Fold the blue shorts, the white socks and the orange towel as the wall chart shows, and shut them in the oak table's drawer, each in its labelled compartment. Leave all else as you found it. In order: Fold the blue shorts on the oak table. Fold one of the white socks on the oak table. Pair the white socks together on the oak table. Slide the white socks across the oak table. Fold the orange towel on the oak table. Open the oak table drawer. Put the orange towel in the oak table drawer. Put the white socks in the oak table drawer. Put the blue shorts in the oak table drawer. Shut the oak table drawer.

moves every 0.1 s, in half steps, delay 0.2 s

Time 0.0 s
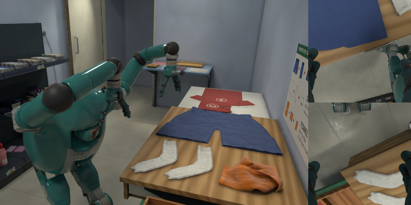C519 R459610505501600500567500575126t500425646i512574647m488574647e425565440 L525600581500600500434500425126t500575645i512426647m488426647e479565637

hold
R521494503496496494500
R552486506490492482500
R573480509487490476500
R577478509485488476500
R577478509486488474500
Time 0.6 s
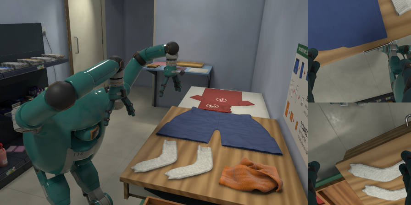C519 R466608505509600495564498577126t500425646i512574647m488574647e427564442 L525600581500600500434500425126t500575645i512426647m488426647e479565637

R577478509486488474500
R578478507487488475500
R580478508487488475500e509486533
R579480509486488474500
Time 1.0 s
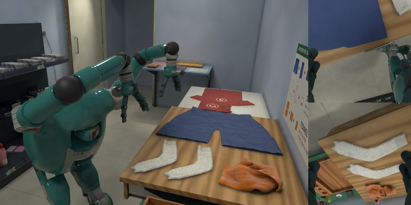C519 R484603507527595487556496583126t500425646i512574647m488574647e431561450 L525600581500600500434500425126t500575645i512426647m488426647e479565637

R577480509486488474500
R576480506486488474500
R578480507486488474500
R577478509486486474500
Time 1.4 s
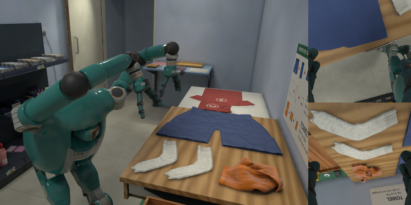C519 R501598509545587481547495588126t500425646i512574647m488574647e434559458 L525600581500600500434500425126t500575645i512426647m488426647e479565637

R577478509486488474500
R578480507487488475500
R578482507487488475500e512504527
R578482507486488474500
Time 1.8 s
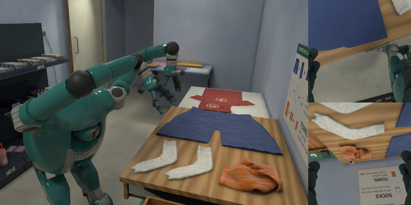C519 R516594510560576477540496592126t500425646i512574647m488574647e437560464 L525600581500600500434500425126t500575645i512426647m488426647e479565637

R577478509486488474500
R558484507489490480500
hold
R504498500
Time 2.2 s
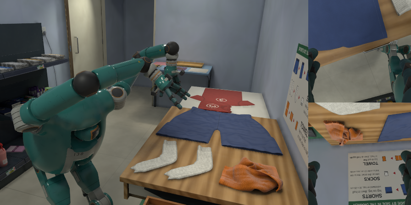C519 R535589512576560476530500595126t500425646i512574647m488574647e440562471 L525600581500600500434500425126t500575645i512426647m488426647e479565636

hold
hold
R500494500 L500494500
R499480502499500497500e510506493 L499482502e498484504
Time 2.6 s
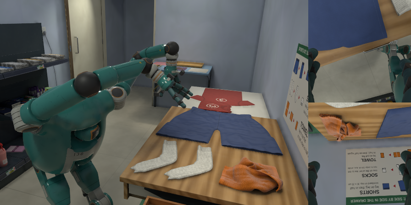C519 R537588512578558476529500596126t500425646i512574647m488574647e440563472 L525600581500600500434500425126t500575645i512426647m488426647e479565636

R497460503e514504493 L497464501498500499500e499466506
R497446503e512492499 L497450501e501456507
R497440503500500500500e506484507 L499442502499500497500e505456504
R499448502498500499500e501478507 L499448502e505458504
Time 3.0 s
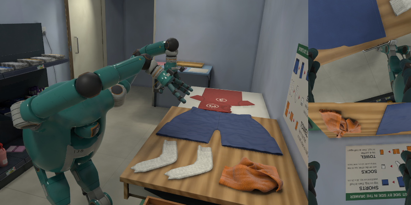C519 R536581513579557476529500596126t500425646i512574647m488574647e442563471 L524594581501600499434499425126t500575645i512426647m488426647e479561637

R499454502e499474508 L499454502e506458505
R500456500e496472509 L499458502e506458507
R500458500e493472510 L500458500e507458508
R502462501e492476512 L500460500e510460507
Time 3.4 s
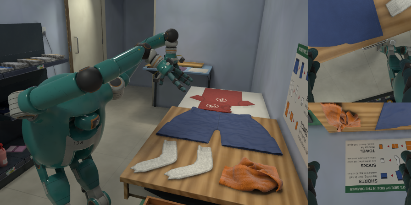C519 R536570513579556476529501596126t500425646i512574647m488574647e442558473 L524583582502600498434500425126t500575645i512426647m488426647e480552638

R503468499e492482512 L503466499e515464507
R504484495502500501500e491490511 L504480495502500501500e519468506
R507504494504500502500e498508505 L505496494503500503500e515482500
Re504514502
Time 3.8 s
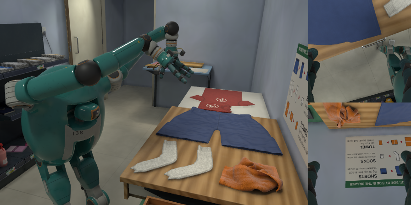C519 R536562513579556476529501596126t500425646i512574647m488574647e441553476 L524575582501600498434500425126t500575645i512426647m488426647e482544640

hold
R499488502
hold
L499498502
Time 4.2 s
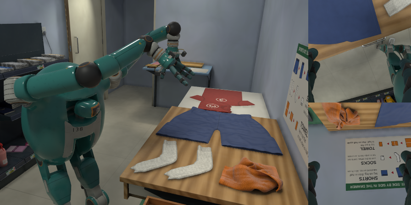C519 R537564512578558477529500596126t500425646i512574647m488574647e441555476 L525576581499600500434500425126t500575645i512426647m488426647e484542639

B500501502
B501504504
B501508508
B502512512
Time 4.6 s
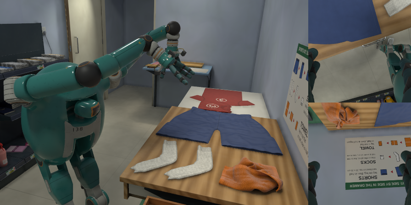C519 R537563513579557477528500596126t500425646i512574647m488574647e441554476 L525575581500600500434500425126t500575645i512426647m488426647e484541640

B502515515
B503518518
L500500500 B503521521
B504524525
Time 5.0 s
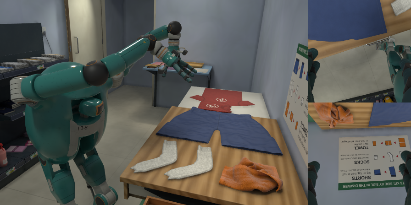C519 R542563522579557480525500597126t500425646i512574647m488574647e447554481 L527575590500600500437500422126t500575645i512426647m488426647e484541646

B504527528
B504529530
B505531532
B505533534
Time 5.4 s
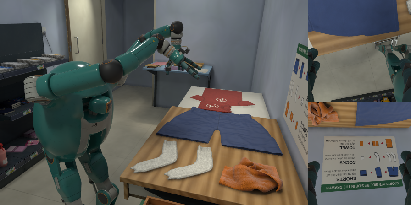C519 R552563540581557486517500598126t500425646i512574647m488574647e459554491 L532575607500600500443500418126t500575645i512426647m488426647e485541658

B505536536
B505537537
B505538539
B505539540
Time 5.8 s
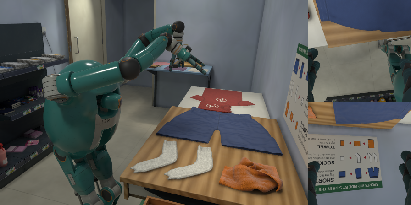C519 R562563562582557493508500600126t500425646i512574647m488574647e475554508 L535575627500600500451500413126t500575645i512426647m488426647e484541676

B505539540
B506539540
B506540541
B505540541
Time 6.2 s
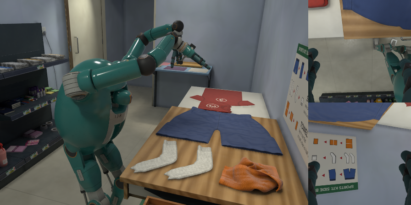C519 R572563598582557504495500600126t500425646i512574647m488574647e491554529 L537575658500600500463500407126t500575645i512426647m488426647e480541697

B505539540
B505537538
B505537538
B505535536
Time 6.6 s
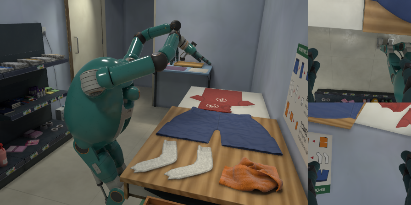C519 R577563630581557514483500599126t500425646i512574647m488574647e505554552 L535575687500600499474499403126t500575645i512426647m488426647e474541718

B505533534
B505531532
B504529530
B504527527
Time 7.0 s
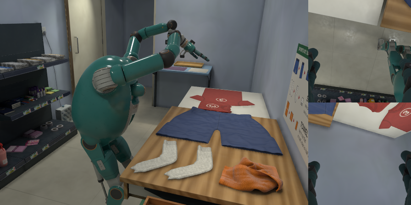C519 R578563659579557522473500596126t500425646i512574647m488574647e516554575 L531575711500600499485499401126t500575645i512426647m488426647e466541736

B504524524
B503521522
B502518519
B502515515
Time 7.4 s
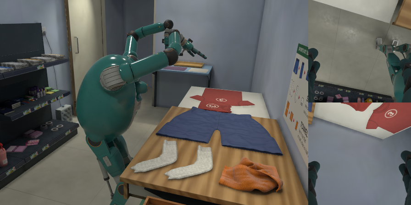C519 R577563681577557529465500594126t500425646i512574647m488574647e522554592 L526575728500600499493499400126t500575645i512426647m488426647e459541749

B502511511
R501500498 B502508508
B501505505
hold
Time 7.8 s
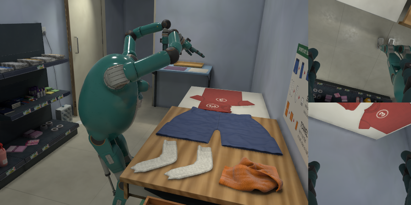C519 R576563692576557532462500592126t500425646i512574647m488574647e524554603 L523575737500600499496499400126t500575645i512426647m488426647e454541756

hold
hold
hold
hold
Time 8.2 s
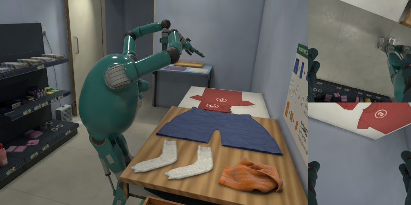C519 R575563694575557532461500592126t500425646i512574647m488574647e525554604 L522575739500600500497500400126t500575645i512426647m488426647e453541757

hold
hold
hold
B503500500
B512501500
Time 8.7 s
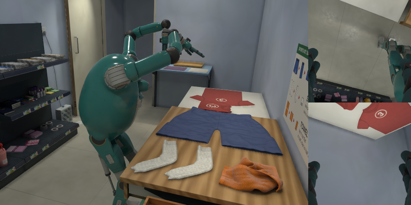C519 R576563694575557532461500592126t500425646i512574647m488574647e525554604 L522575739500600500497500400126t500575645i512426647m488426647e453541757

B527502501
B542502501
B552503501
B556503501
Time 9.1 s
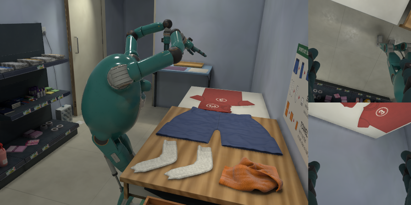C519 R581562694576557533460500592126t500425646i512574647m488574647e530554605 L528574739501600500497500400126t500575645i512426647m488426647e458541758

B554503502
B545502501
B532502501
B515501500
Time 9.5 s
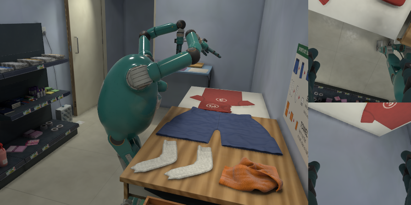C519 R604564695575557533460500592126t500425646i512574647m488574647e553554605 L550575740500600500498500400126t500575645i512426647m488426647e481541758

hold
hold
hold
hold
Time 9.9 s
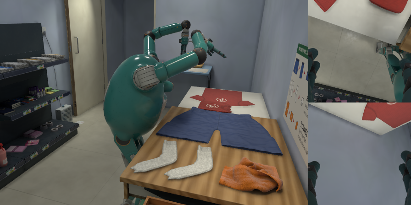C519 R612563695575557533460500592126t500425646i512574647m488574647e562554606 L558575740500600500498500400126t500575645i512426647m488426647e490541759

hold
hold
hold
hold
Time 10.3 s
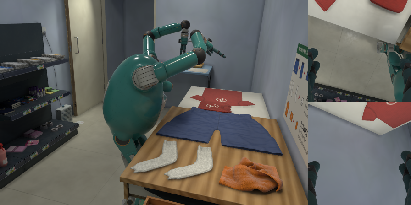C519 R612564695575557533460500592126t500425646i512574647m488574647e562554606 L558575740500600500498500400126t500575645i512426647m488426647e489541758

hold
R500512465499506502500t500501500i500499500m500499500 L516510479501502498500t500498500i500502500m500502500e516502503
R498522431498512504500t500510500i500490500m500490500 L531518457500504496500t500490500i500510500m500510500e542516510
R499526416500514504500t500512500i500488500m500488500 L536522444t500488500i500512500m500512500e562536517
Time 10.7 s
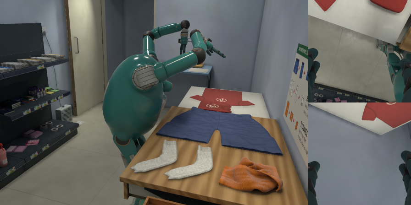C519 R612563695575557533460500592126t500425646i512574647m488574647e562554606 L558575740500600500498500400126t500575645i512426647m488426647e489541758

R499528416500514504500t500510499i500489499m500489499 L538522445500504496500t500489500i500511500m500511500e581560524
R498528418498514504500t500508499i500490499m500490499 L536522448500504496500t500492500i500511500m500511500e596576521
R497526420498516504500t500506500i500496500m500496500 L536520448500504496500t500494500i500504500m500504500e594570512
R500530419499516506500t500506500i500496500m500496500 L537524447500504496500t500495500i500504500m500504500e580546497
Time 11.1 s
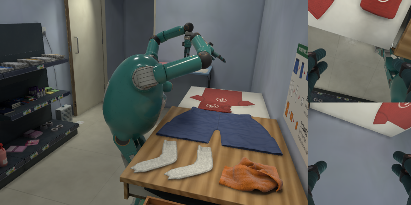C519 R611569677577559525470499595105t500438646i512560647m488560647e568558593 L566580728504600499495500400105t500562646i512440647m488440647e502549762

R498524418500514504500t500501502i500494501m500494501 L535520446500504496500t500503500e561524490
R498528418500514504500t500498500i500498500m500498500 L535522448500504496500t500494501i500511500m500511500e554516487
R497524420498516504500t500500499i500499500m500499500 L535522448498504495500t500498500i500501500m500501500e549506485
R497526420498516504500t500511500i500492500m500492500e501502439 L536524448t500490500i500506500m500506500e543500482
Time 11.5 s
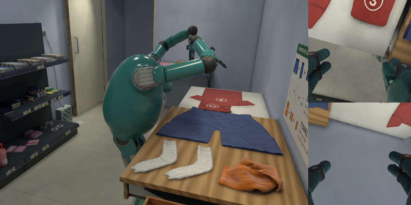C519 R611575659577561517480498598094t500443646i512554647m488554647e572562580 L574584717506600499492500400096t500558646i512445647m488445647e519560763

R498528418498514504500t500503500i500501500m500501500e498488431 L536522448497502497500t500501499i500496500m500496500e542496480
R500532417499514506500e495482429 L535524446500504496500t500502499e547506478
R500520419500514504500e490482434 L535518446499504493500e546510475
R497526420499516506500e489498438 L535522448498504495500e546504475
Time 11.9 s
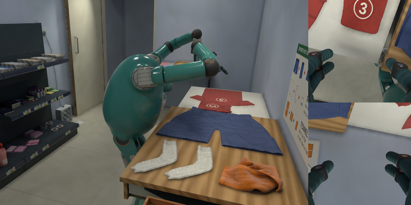C519 R611581641577563508491498600087t500447646i512551647m488551647e572563566 L582589705509600498490499401087t500553646i512448647m488448647e530560759

R498528418499516506500e485492436 L536524448500504496500e543502473
R498524418498514504500e481488436 L536520448500504496500
R498528418498514504500e482504437 L535524446500504496500
R498526418500514504500e481512441 L537520447498504495500
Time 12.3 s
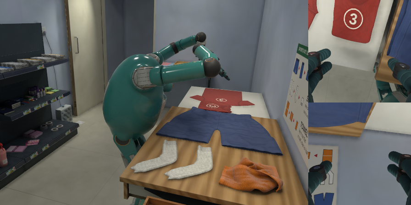C519 R610586623575566499502498600092t500445646i512554647m488554647e570560552 L590594694513599498487500401092t500555646i512446647m488446647e540561753

R500526419500516504500e479514440 L537520447498504495500
R500526419500516504500e476514441 L536522448500504496500
R497528420498514504500e474514442 L535522448500504496500
R498528418498514504500e469512442 L535522446498504495500
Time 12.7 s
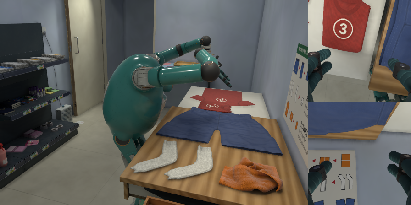C519 R610592605573568491513498599092t500445646i512554647m488554647e565561538 L598599682516599497484500401092t500555646i512446647m488446647e550564746

R498526418500514504500 L537522447498504495500
R499526420500514504500 L536522448500504496500
R499526425500514504500 L533520451500502496500
R500514452499510502500 L521512468
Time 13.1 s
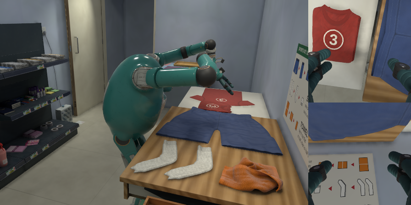C519 R609598588570570484523499597092t500445646i512554647m488554647e559564525 L606603671518598496481500402092t500555646i512446647m488446647e559567737

R499504482
hold
hold
hold
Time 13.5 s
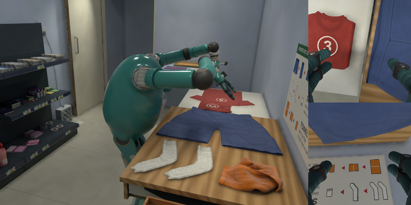C519 R609601579568571480529500596092t500445646i512554647m488554647e554566518 L609606665520598496480500402092t500555645i512446647m488446647e563569731

hold
R522518475501500507500t500507500i500492500m500492500 L521516483499502497500t500490500i500507500m500507500
R543536449503500512500t500511500i500489500m500489500 L544532465500504496500t500486500i500511500m500511500
R551546435505500513500i500489500m500489500 L555540457500504496500i500511500m500511500
R551544435505500513500t500506500i500490500m500490500 L555538457498502495500i500504500m500504500
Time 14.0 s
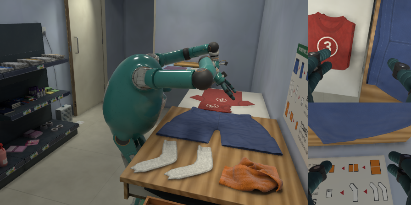C519 R611602577567572480529500596089t500447646i512553647m488553647e553566517 L611607664521598495480500402088t500553646i512447647m488447647e564570730

R550542437505500513500t500504500i500495500m500495500 L552538458498502495500i500504500m500504500
R551542440505500513500t500505500i500495500m500495500 L551540460498504495500t500506500
R552544438505500513500t500497500 L552538458498504495500t500494500i500513499m500513499
R553544436505500513500t500508499i500489499m500489499 L552540458498502495500t500497500i500501500m500501500
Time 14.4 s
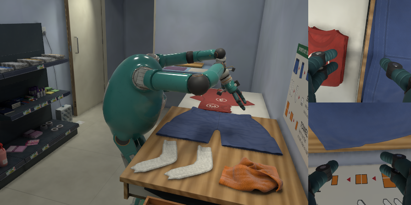C519 R622612564559579482529500596067t500457646i512540647m488540647e548571511 L622615655523597494478500403068t500542646i512457647m488457647e569574721

R551544435505500513500t500504499i500498499m500498499 L552538458498502495500t500486498i500507499m500507499
R550544437503498512500t500513498i500493499m500493499 L553538460499504493500t500501500i500497500m500497500
R550544439503498512500t500499500i500505500m500505500e515512511 L553538460i500497500m500497500
R552544438505500513500 L552538458498502495500
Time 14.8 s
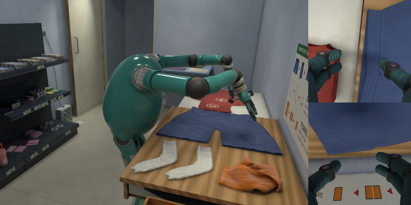C519 R633621550550586485529500596054t500462645i512533646m488533646e548575510 L634624646526596493475499403057t500537645i512463647m488463647e574579710

R552542438505502513500 L552538458498502495500
R552542438503500512500 L554536459499504493500
R552542438503500512500 L552538458499504493500
R549540441503500512500 L549536461498502495500
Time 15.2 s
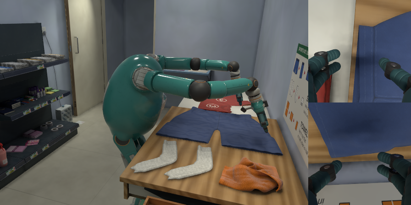C519 R644631537540591488529500596058t500462645i512537646m488537646e552578514 L645632637529595491473500404062t500540646i512461647m488461647e576582697

R531524461 L531524475
R511508485
hold
hold
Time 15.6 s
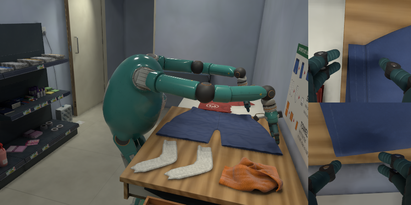C519 R653639526532594491528500596059t500461645i512538646m488538646e560583524 L654640629532594490472500404063t500540646i512461647m488461647e577585682

L502502501
hold
hold
R499500497
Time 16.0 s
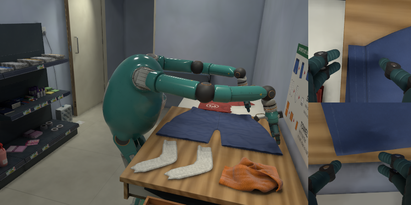C519 R653639526533594490528500596059t500461645i512538646m488538646e560583524 L654639630532594490472500404063t500540646i512461647m488461647e576585682

hold
hold
hold
R503512497503500499500 L502512495503500499500
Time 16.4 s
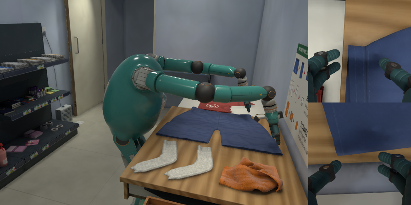C519 R653639525533594490529500596059t500461645i512538646m488538646e559583523 L655639630532594490472500404063t500540646i512461647m488461647e576585682

R506524496 L502522490503500497500
R507532494504498500500 L502530486503498497500
R509528495505498498500 L506528487505498498500
R508528497505498498500 L506528487
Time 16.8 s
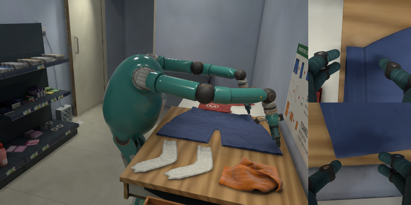C519 R653642525533594491529499596059t500461645i512538646m488538646e560585524 L655642629533594491472501404063t500540646i512461647m488461647e576586680

R509528495503498497500 L504528486504498500500
R507528494503498499500 L504528486504498500500
R506526496504498500500 L504526486503498497500
R504516495 L503516493
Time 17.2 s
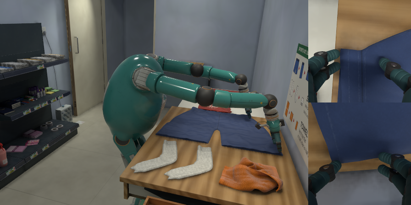C519 R655649524534594495527495596059t500461645i512538646m488538646e561588526 L656649626534594496473505404063t500540646i512461647m488461647e575588672

hold
hold
hold
R500506500 L500504500
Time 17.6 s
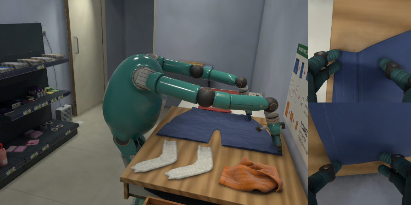C519 R656651523534594497526493596059t500462645i512538646m488538646e562590528 L656651624535594497474506404063t500540646i512461647m488460647e574589667

R500508500
hold
L503502499
Rt500499501
hold
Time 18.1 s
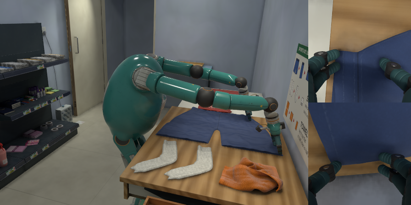C519 R656651523534594497526494596059t500462645i512538646m488538646e562590528 L656652624535594497474506404063t500540646i512461647m488460647e574590667

Rt500498501
L501504498
L501506498
R500506500 Lt500501500
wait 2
R502508501503500499500t500503500i500496500m500496500 L501506498502500501500t500496500i500504500m500504500
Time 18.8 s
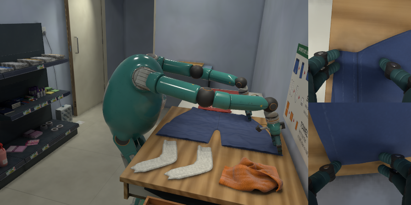C519 R656651523534594496526494596059t500461646i512538646m488538646e562590528 L656652624535594496474506404063t500540645i512461647m488460647e574590667

R503508503t500505500i500495500m500495500 L500506496t500495500i500505500m500505500
R504508506 L499506493i500505500
R504506511504498500500t500505500i500495500m500495500 L499506493503500499500t500495500i500505500m500505500
R503506512t500505500i500495500m500495500 L499506493t500495500i500505500m500505500
R502508510t500505500i500496500 L499506493504500500500t500495500i500505500m500505500
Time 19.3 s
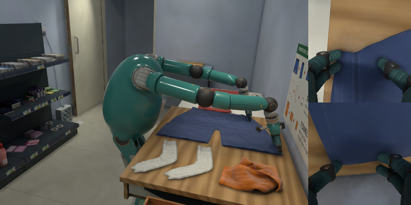C519 R656651523535594496526494596055t500462646i512534646m488534646e562590528 L656652623535594497474506404056t500537645i512465647m488463647e573590666

R502508510504500500500t500505500i500496500m500496500 L501506494t500495500i500505500m500505500
R504508511507498499500t500505500i500496500m500495500 L501506494503498499500t500495500i500505500m500505500
R504508511t500505500i500496500 L501506494503498499500t500496500i500505500m500505500
R504508511504498500500t500505500i500496500m500496500 L501506494504498500500t500496501i500505500m500505500
